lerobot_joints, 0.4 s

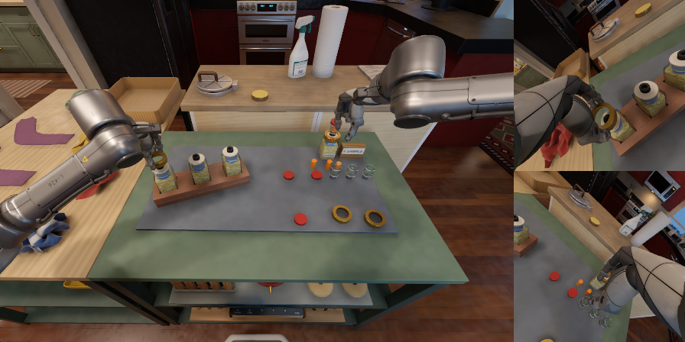R joints 96 79 -96 127 62 -54 71, 625 -237 255, 0 0 -100, 98 20 0, 22, tips 14 24 134, 17 77 135, 7 47 80, -11 43 71. L joints 34 53 -27 130 37 -102 64, 595 297 181, 0 0 -100, -98 -20 0, 51, tips 13 -17 134, 26 -85 136, 7 -84 135, -11 -47 60. Torso joints 680. Base. Head 0 46. Camera 136 0 600, 69 0 -72, 0 -100 0
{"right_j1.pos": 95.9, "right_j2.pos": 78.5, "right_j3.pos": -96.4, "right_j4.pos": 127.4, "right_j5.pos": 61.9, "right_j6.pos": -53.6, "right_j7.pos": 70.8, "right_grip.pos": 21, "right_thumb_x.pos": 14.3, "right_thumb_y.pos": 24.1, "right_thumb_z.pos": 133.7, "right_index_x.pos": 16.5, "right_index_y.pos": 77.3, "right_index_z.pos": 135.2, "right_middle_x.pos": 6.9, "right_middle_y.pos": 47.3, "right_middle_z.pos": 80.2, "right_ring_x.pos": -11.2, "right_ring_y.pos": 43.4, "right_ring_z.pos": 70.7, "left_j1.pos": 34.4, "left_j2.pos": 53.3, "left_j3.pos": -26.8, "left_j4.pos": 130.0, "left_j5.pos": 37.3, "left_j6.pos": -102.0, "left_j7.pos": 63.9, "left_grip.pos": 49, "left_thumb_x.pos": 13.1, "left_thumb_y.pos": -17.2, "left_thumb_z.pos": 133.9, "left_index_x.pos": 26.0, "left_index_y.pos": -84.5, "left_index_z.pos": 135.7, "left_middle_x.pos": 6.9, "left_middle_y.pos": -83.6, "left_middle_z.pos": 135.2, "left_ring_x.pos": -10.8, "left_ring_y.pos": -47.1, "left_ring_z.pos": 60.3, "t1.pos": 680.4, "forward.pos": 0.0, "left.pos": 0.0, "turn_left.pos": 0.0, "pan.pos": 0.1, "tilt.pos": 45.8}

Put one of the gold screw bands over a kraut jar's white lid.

{"right_j1.pos": 95.9, "right_j2.pos": 78.6, "right_j3.pos": -96.4, "right_j4.pos": 127.4, "right_j5.pos": 61.9, "right_j6.pos": -53.6, "right_j7.pos": 70.8, "right_grip.pos": 21, "right_thumb_x.pos": 14.3, "right_thumb_y.pos": 24.8, "right_thumb_z.pos": 134.2, "right_index_x.pos": 16.1, "right_index_y.pos": 76.3, "right_index_z.pos": 135.5, "right_middle_x.pos": 6.9, "right_middle_y.pos": 47.4, "right_middle_z.pos": 80.1, "right_ring_x.pos": -11.2, "right_ring_y.pos": 43.6, "right_ring_z.pos": 70.6, "left_j1.pos": 32.4, "left_j2.pos": 52.6, "left_j3.pos": -28.3, "left_j4.pos": 129.3, "left_j5.pos": 34.6, "left_j6.pos": -99.8, "left_j7.pos": 63.8, "left_grip.pos": 35, "left_thumb_x.pos": 14.1, "left_thumb_y.pos": -36.2, "left_thumb_z.pos": 130.9, "left_index_x.pos": 24.9, "left_index_y.pos": -73.8, "left_index_z.pos": 134.0, "left_middle_x.pos": 6.8, "left_middle_y.pos": -74.5, "left_middle_z.pos": 133.1, "left_ring_x.pos": -10.8, "left_ring_y.pos": -47.1, "left_ring_z.pos": 60.3, "t1.pos": 680.4, "forward.pos": 0.0, "left.pos": 0.3, "turn_left.pos": 0.0, "pan.pos": 0.1, "tilt.pos": 45.8}
